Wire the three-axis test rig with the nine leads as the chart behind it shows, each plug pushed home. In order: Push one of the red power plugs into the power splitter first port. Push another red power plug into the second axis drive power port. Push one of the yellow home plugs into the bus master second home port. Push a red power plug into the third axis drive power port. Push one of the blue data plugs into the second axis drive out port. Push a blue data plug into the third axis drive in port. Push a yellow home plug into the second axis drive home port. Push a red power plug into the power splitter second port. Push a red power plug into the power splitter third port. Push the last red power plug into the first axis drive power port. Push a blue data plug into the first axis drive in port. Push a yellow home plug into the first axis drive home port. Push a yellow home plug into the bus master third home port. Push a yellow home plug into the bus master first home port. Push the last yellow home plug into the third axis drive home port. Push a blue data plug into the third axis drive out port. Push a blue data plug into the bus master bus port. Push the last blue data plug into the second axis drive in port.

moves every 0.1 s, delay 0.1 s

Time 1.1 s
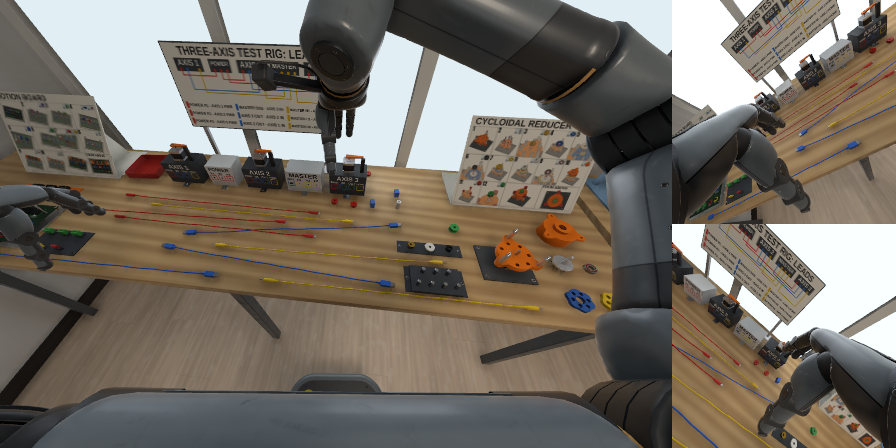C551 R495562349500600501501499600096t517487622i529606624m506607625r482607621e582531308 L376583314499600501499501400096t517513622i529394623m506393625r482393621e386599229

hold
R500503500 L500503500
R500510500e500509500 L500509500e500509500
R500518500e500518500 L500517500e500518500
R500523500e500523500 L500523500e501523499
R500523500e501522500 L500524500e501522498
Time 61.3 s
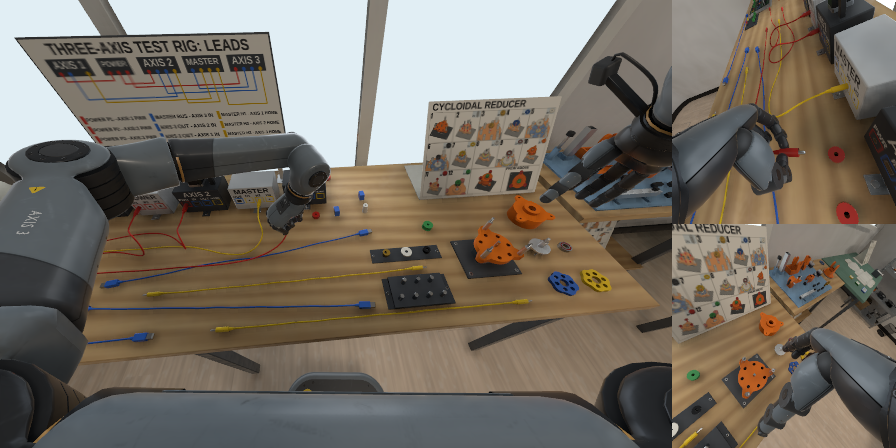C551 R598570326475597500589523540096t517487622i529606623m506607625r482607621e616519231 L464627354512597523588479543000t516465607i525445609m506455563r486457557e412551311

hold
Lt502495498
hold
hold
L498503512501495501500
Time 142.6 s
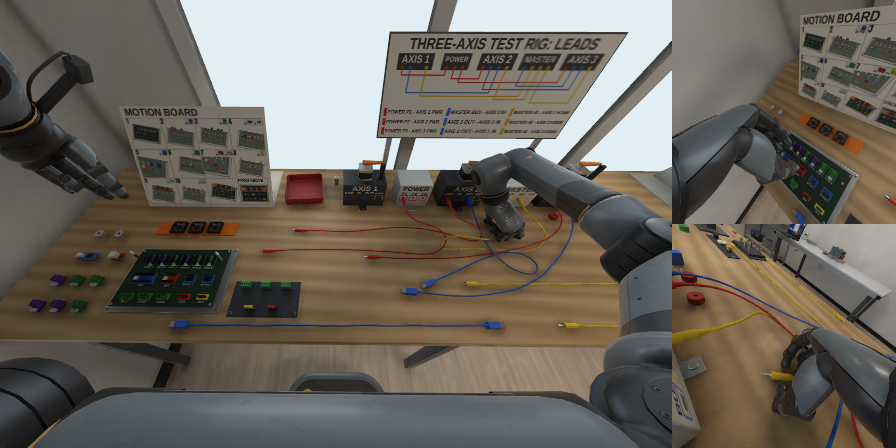C551 R623641358520596517546505412011t517527608i526565609m506544575r487540567e605567290 L398570328525597499588477458020t516472624i525435624m506435624r487459566e373531237

hold
hold
R499500499t500505500i499495500
R498500498
hold
Ri499495500
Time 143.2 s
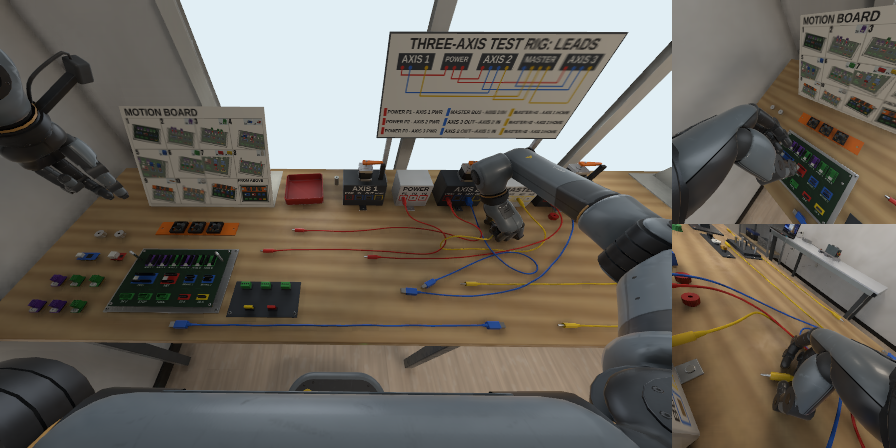C551 R622641358520596517546505411005t517531608i525561609m506544575r487540567e605567290 L398570328525597499588477458020t516472624i525435624m506435624r487459566e373531237

Ri499495500
Rt500501500
Rt500503500i499495500
Rt500499500i500499500
Rt501502498i500497498m500500499r500500499
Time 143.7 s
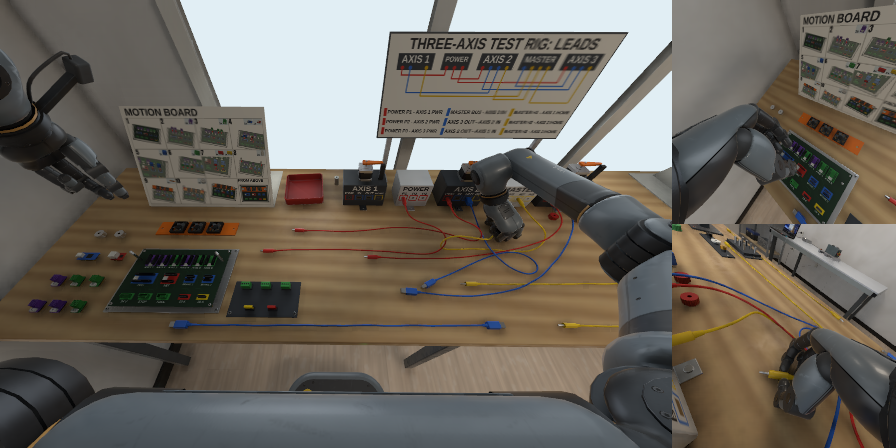C551 R622641358520596517546505411000t517533608i525556609m506544575r487540567e606567290 L398570328525597499588477458020t516472624i525435624m506435624r487459566e373531237

Rt501505497i500495496m500500497r500500497
Rt501508496i499494496
Rt501507497m500500497r500500497
Rt501508497i499494497m500500497r500500497
Rm500500497r500500497
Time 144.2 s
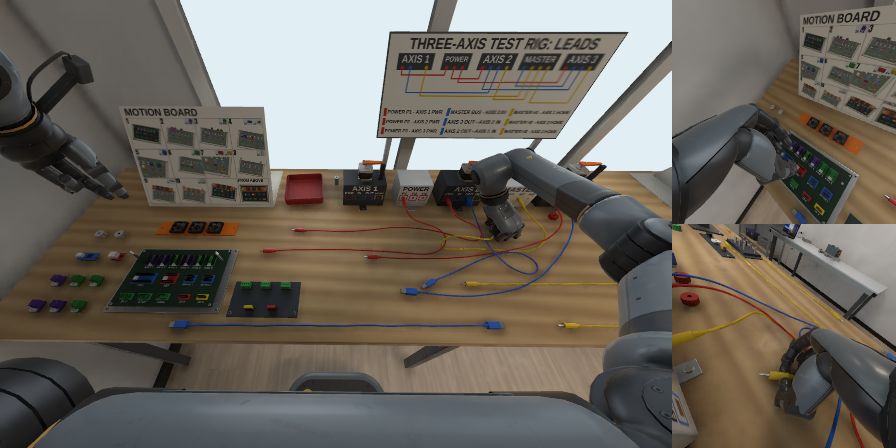C551 R622641358520596517546505411000t517534607i525555608m506544572r487540563e605567290 L398570328525597499588477458020t516472624i525435624m506435624r487459566e373531237

Rt502507498m500500497r500500497
Rm500500497r500500497
R500498500t503510496i499490495m500500497
R500495500t503512494i499488493m500500497r500501498
R500489500t503513494m500500497r500501498
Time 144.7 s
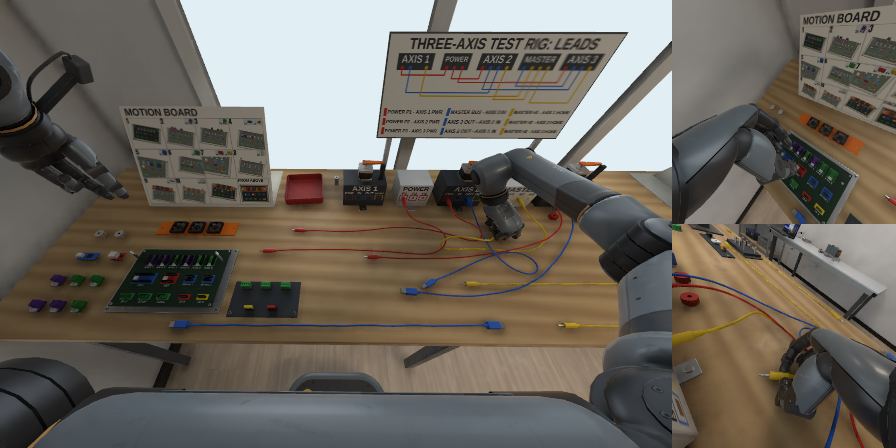C551 R622640358520596516546505411000t517534607i525554608m506544567r487540559e606566290 L398570328525597499588477458020t516472624i525435624m506435624r487459566e373531237

R500483500t503514494i499488493
R499475499501498502500m500501498r500501499
R497468497501493504500r500501499
R495472495501487506500
R492484495502482509500
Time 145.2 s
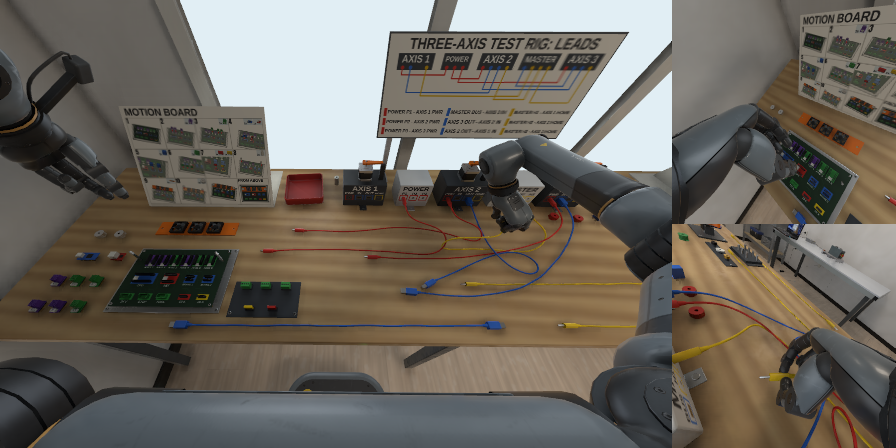C551 R621628357516597519552508415000t515535607i525554609m506545564r487542557e611559285 L398570328525597499588477458020t516472624i525435624m506435624r487459566e373531237

R491495494502479511500
R491500495502478512500
R491501495502478512500
R490501495503478512500
R491501495503480511500
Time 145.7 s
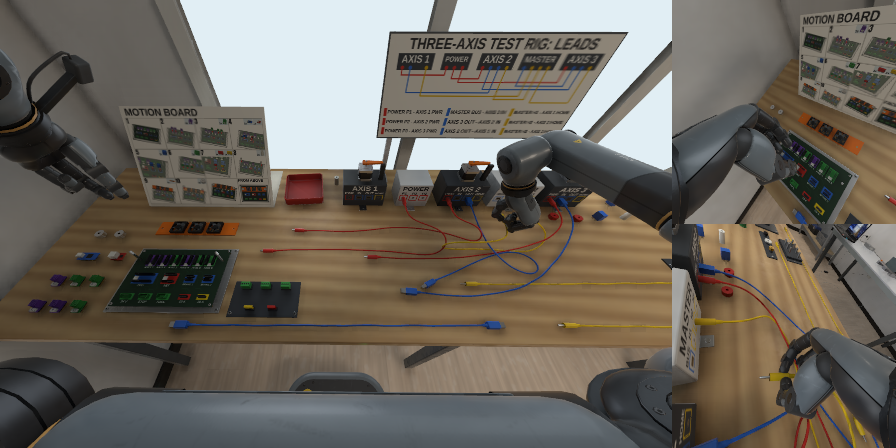C551 R615626355487596524578524442000t515536607i525554609m506545564r486542557e618554273 L398570328525597499588477458020t516472624i525435624m506435624r487459566e373531237

R493501496502484509500
R495501497502488506500
R497501499501492504500
R498500500500496503500
R500500500500499501500
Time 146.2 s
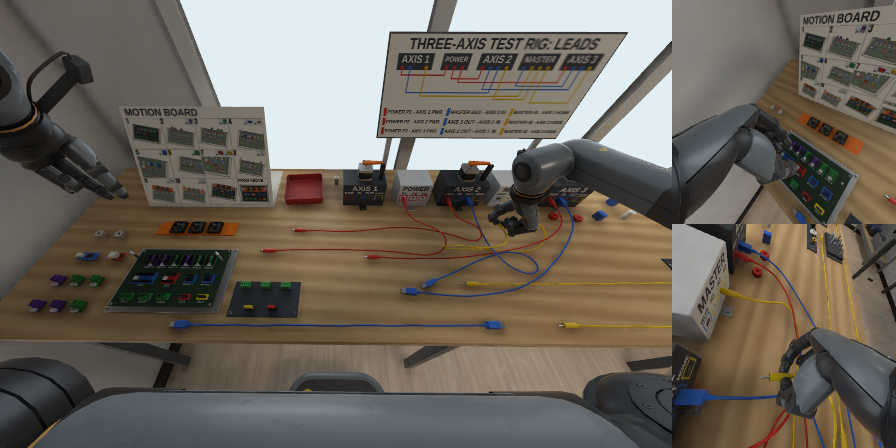C551 R611626353470593522585536463000t515536607i525554609m506545564r486542557e621552268 L398570328525597499588477458020t516472624i525435624m506435624r487459566e373531237

hold
hold
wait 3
R501503510503507500500
R501507522505513500500
R500511531503510500500
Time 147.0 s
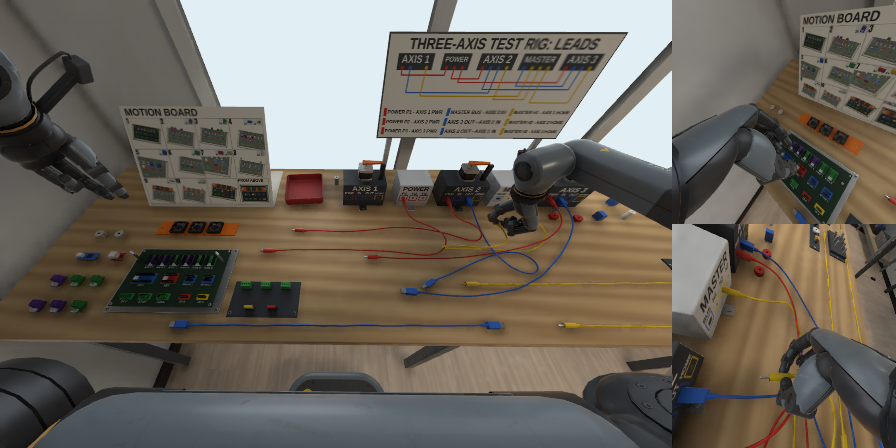C551 R612627356471592526583538458000t515536607i525554609m506545564r486542557e619555271 L398570329525597499588477458020t516472624i525435624m506435624r487459566e373531237

R500511534501504500500
R500509531
R500505525
R500502518
R500501513
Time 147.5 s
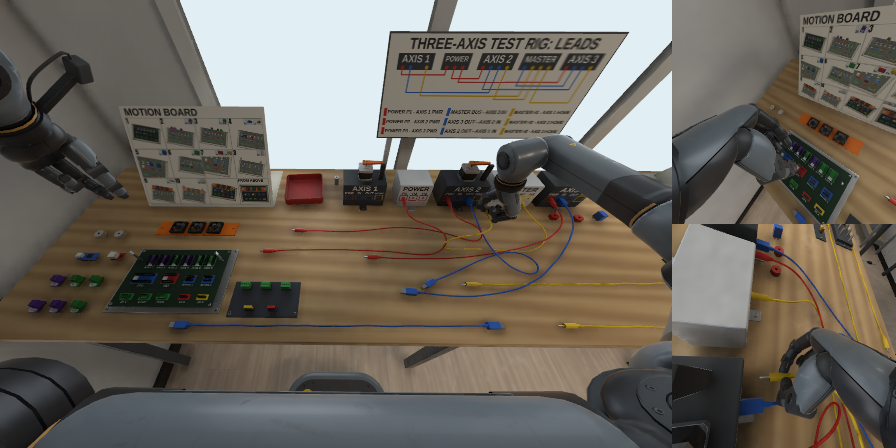C551 R612632372472592529580539454000t515536607i525554609m506545564r486542557e612561283 L398570328525597499588477458020t516472624i525435624m506435624r487459566e373531237

R500501508
R500500506
R500500505
R500499504
R500499503
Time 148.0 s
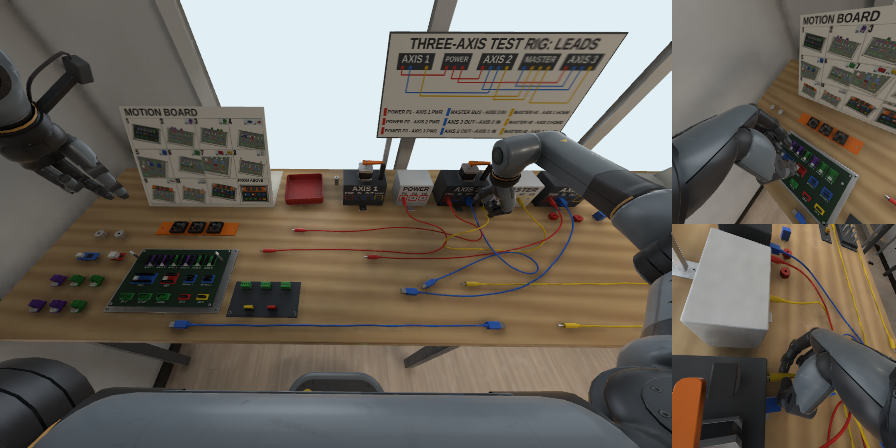C551 R612632376473592529580539454000t515536607i525554609m506545564r486542557e610562286 L398570328525597499588477458020t516472624i525435624m506435624r487459566e373531237

hold
hold
R500500502
R500500503
R499500504
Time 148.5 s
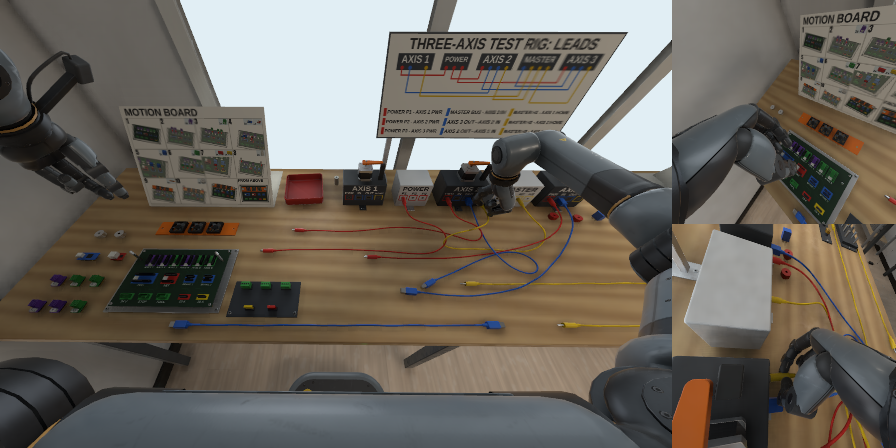C551 R612632376473592529580538454000t514536607i525554609m506545564r486542557e609562287 L398570328525597499588477458020t516472624i525435624m506435624r487459566e373531237

R499500504
hold
hold
R499499503t506514493i499485490
R498499504t507517491i499483488
